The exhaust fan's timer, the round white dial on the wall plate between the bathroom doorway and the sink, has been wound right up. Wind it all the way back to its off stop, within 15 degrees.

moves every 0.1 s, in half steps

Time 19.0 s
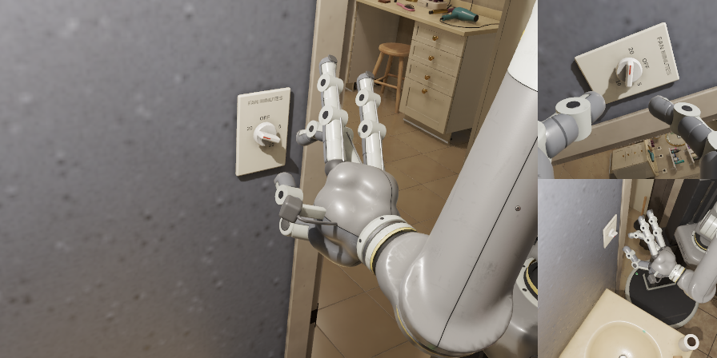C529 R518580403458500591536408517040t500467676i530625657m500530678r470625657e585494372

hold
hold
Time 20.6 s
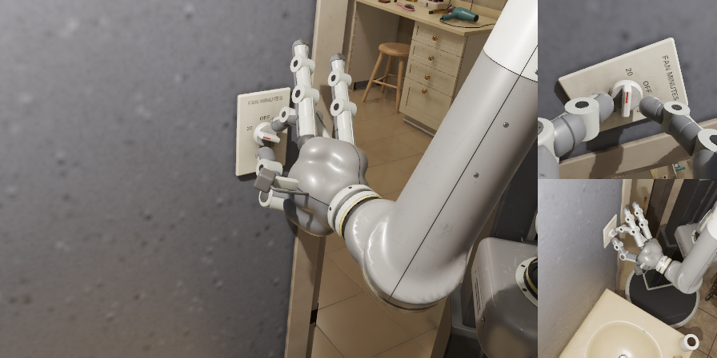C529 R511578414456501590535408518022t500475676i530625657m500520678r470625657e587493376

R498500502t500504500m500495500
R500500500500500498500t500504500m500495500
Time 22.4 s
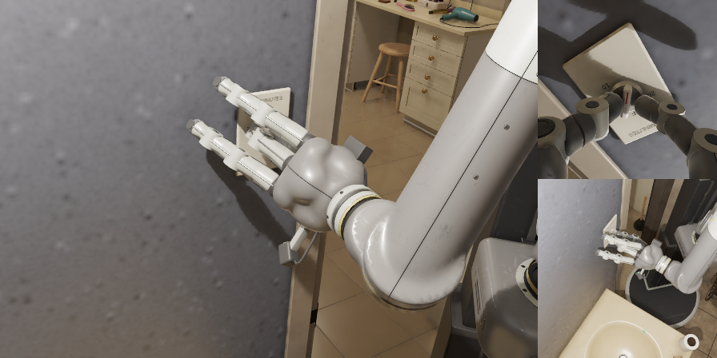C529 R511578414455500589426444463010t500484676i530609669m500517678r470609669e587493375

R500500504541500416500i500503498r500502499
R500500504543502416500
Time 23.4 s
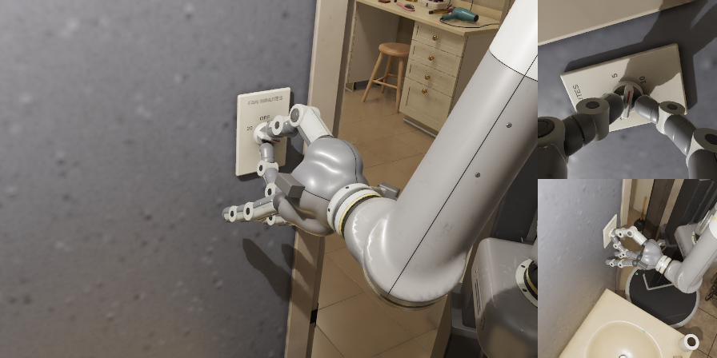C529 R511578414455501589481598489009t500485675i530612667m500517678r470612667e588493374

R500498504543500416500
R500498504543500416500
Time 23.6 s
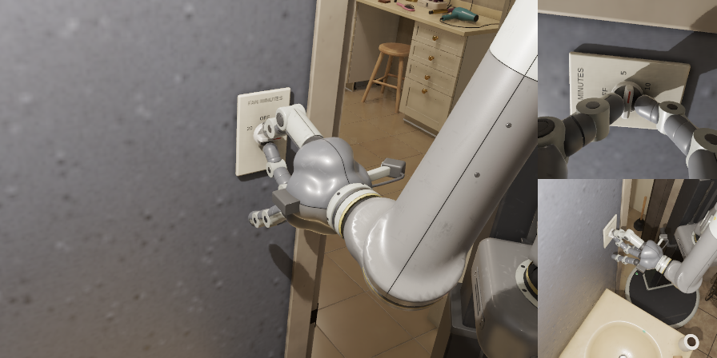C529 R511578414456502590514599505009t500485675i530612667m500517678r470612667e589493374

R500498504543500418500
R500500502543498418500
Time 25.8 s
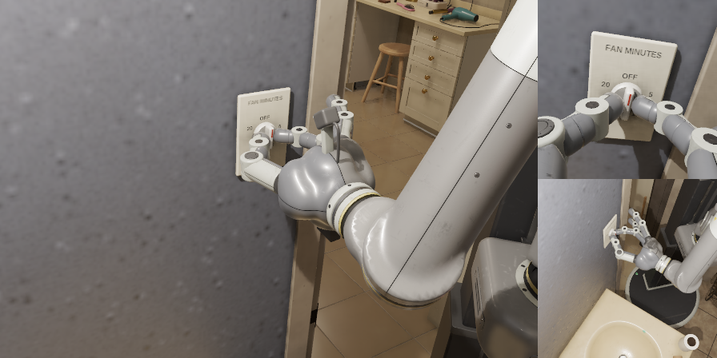C529 R511578414456501590589490544008t500484675i530597675m500515677r470596675e589493373

Rt500487500i500512493m500513500r500513493
Rt500479501i500517490m500520501r500516491
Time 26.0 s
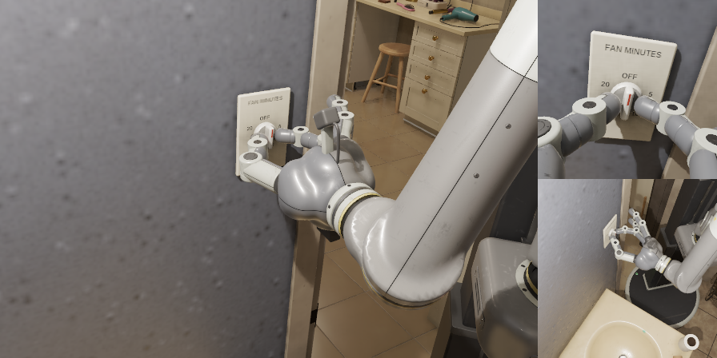C529 R511578414456501590589490544015t500480675i530599674m500519677r470599674e589493373

Rt500482501i500516490m500517501r500521487
Rt500488500i500514490r500517488
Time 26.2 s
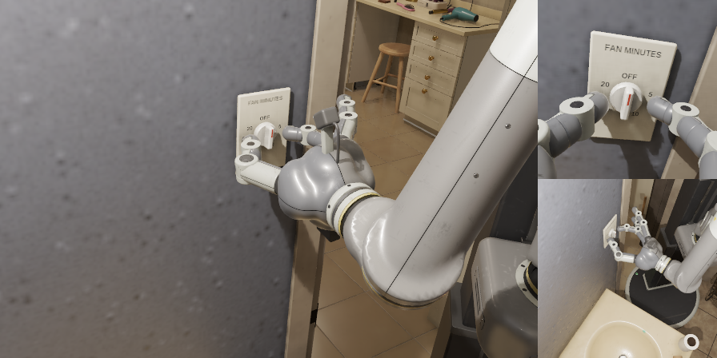C529 R511578414456501590589490544041t500467676i530612667m500532678r470611667e588493373

Ri500511492r500511492
Ri500509494r500507495
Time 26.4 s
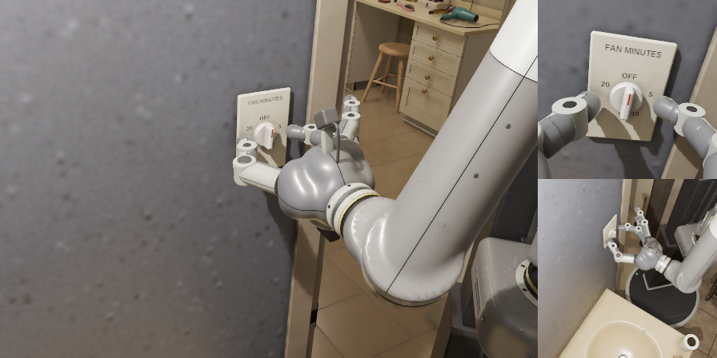C529 R511578414456501590589490544049t500463676i530619662m500535678r470621660e588493373

Ri500506496
R504500490
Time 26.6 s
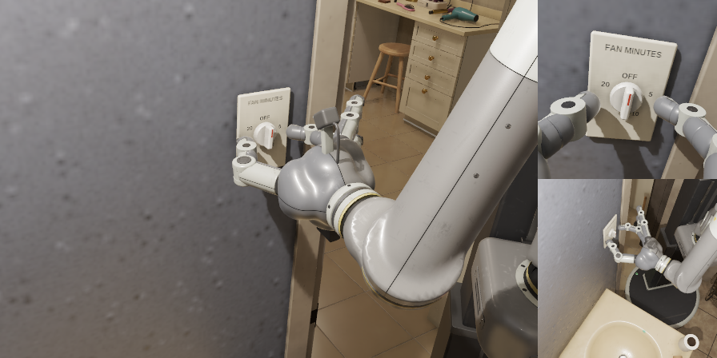C529 R511578414456501590589490544050t500462676i530624658m500535678r470624658e588493373

R513500477r500501499
R522498457i500501499
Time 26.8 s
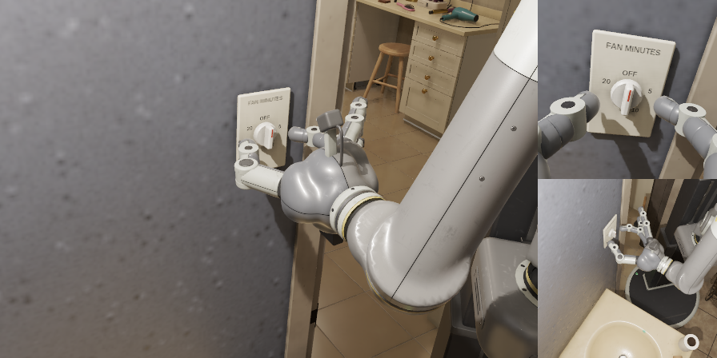C529 R512578412455501590589490544050t500462676i530624658m500535678r470623659e589493372

R530498441
R535500433
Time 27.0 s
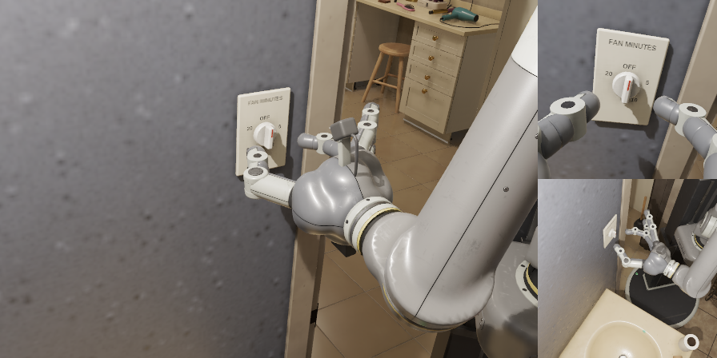C529 R514578407455501589589490545050t500462676i530624657m500535678r470623659e590493371

R533500435
R524500449
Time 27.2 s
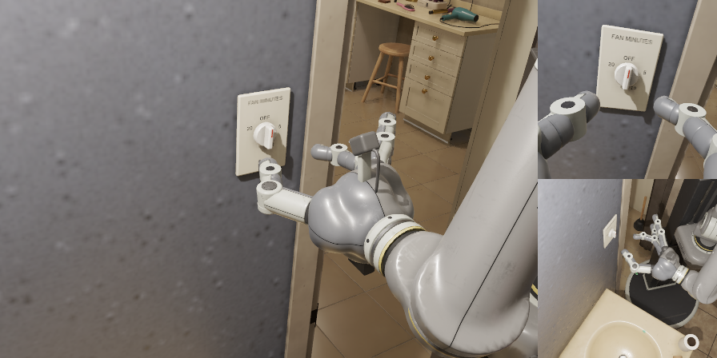C529 R519578398455501589589490545050t500462676i530624657m500535678r470623658e591493369

R517500467
R509500484
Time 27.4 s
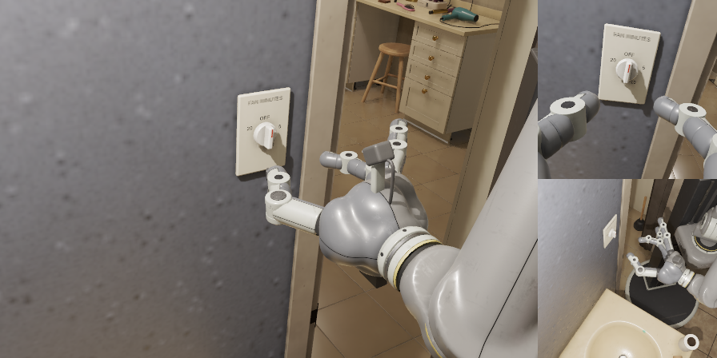C529 R521578394455501589589490545050t500462676i530624657m500535678r470623658e591493367

hold
hold
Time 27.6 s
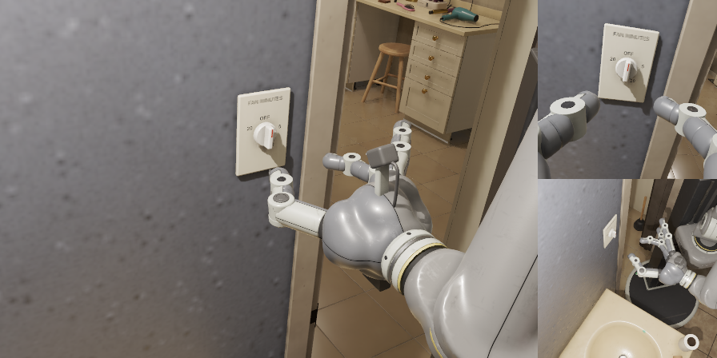C529 R521578393455501590589490544050t500462676i530624657m500535678r470623658e591493367

hold
hold
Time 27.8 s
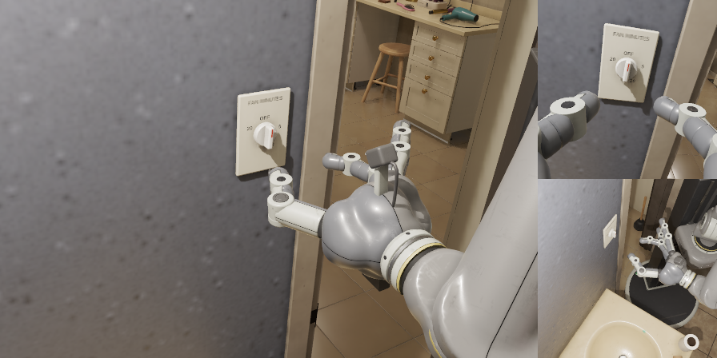C529 R521578393456501590589490544050t500462676i530624657m500535678r470623658e591493367

hold
hold
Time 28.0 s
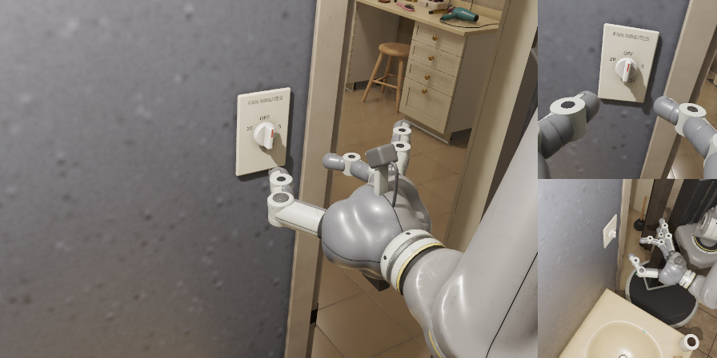C529 R521578393456501590589490544050t500462676i530624657m500535678r470623658e591494367

hold
hold
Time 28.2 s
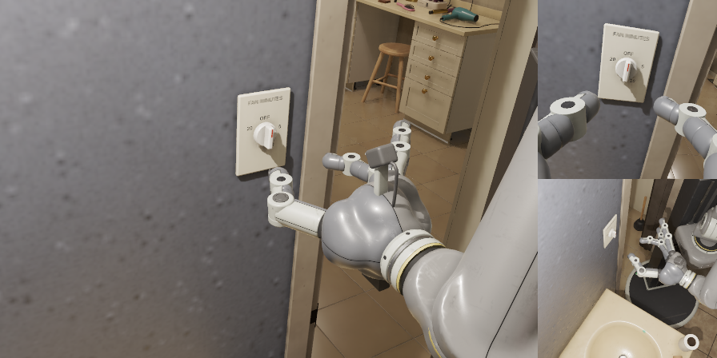C529 R521578393456501590589490544050t500462676i530624657m500535678r470623658e591494367

hold
hold
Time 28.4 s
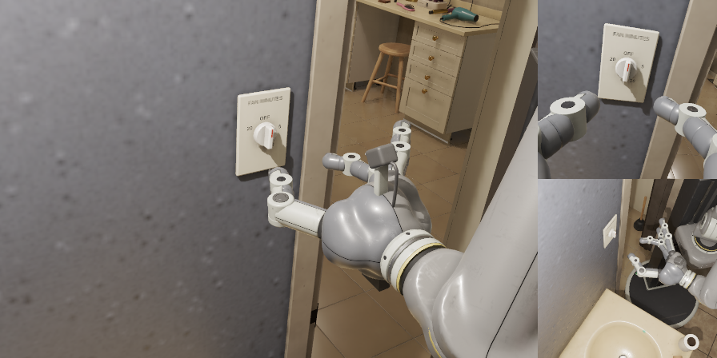C529 R521578393456501590589490544050t500462676i530624657m500535678r470623658e591494367

hold
hold
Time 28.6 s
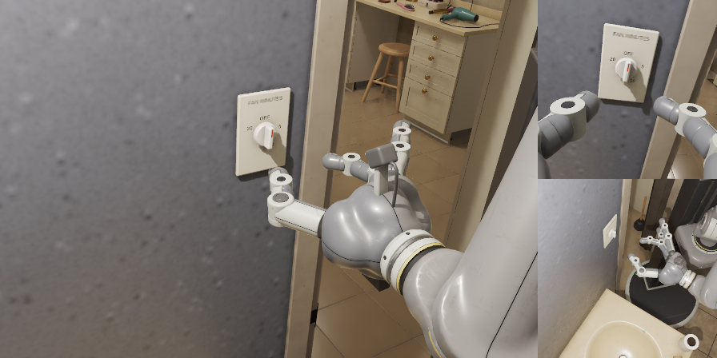C529 R521578393456501590589490544050t500462676i530624657m500535678r470623658e591494367

hold
hold
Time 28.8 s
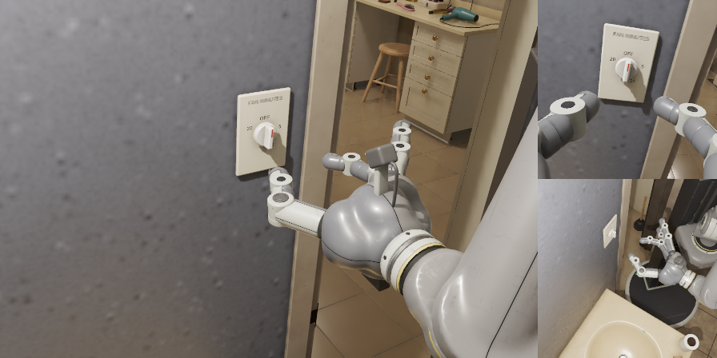C529 R521578393456501590589490544050t500462676i530624657m500535678r470623658e591494367

hold
hold
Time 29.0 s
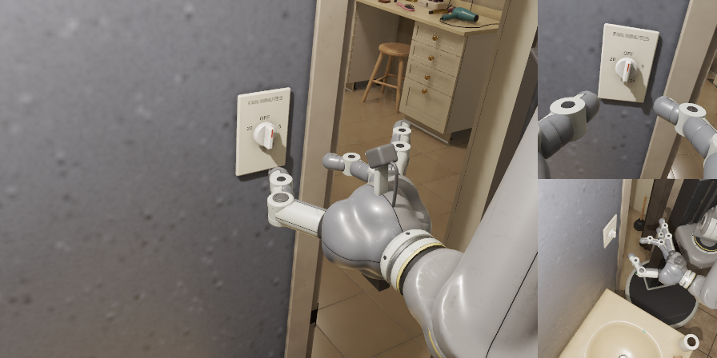C529 R521578393456501590589490544050t500462676i530624657m500535678r470623658e591494367

hold
hold
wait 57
done
